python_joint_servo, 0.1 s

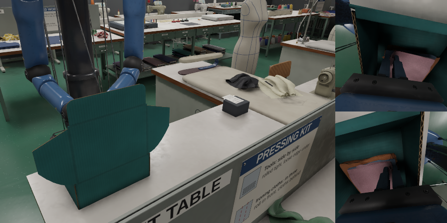R joints -7 -18 103 4 -84 -84, 317 -172 61, 1 7 -100, -100 0 -1, 13. L joints -48 0 86 3 -82 -42, 316 -67 61, 1 -9 -100, 100 0 1, 13. Torso joints 841. Base. Camera 1174 -414 724, -70 54 -46, 60 80 3
right.servo_j([-0.116, -0.314, 1.797, 0.070, -1.466, -1.462])
right.gripper.move(0.013)
left.servo_j([-0.841, 0.004, 1.496, 0.054, -1.431, -0.737])
left.gripper.move(0.013)
torso.move(0.841)
base.move(0.000, 0.000, 0.000)

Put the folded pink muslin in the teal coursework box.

right.servo_j([-0.113, -0.307, 1.802, 0.076, -1.519, -1.467])
left.servo_j([-0.834, 0.007, 1.503, 0.081, -1.466, -0.743])
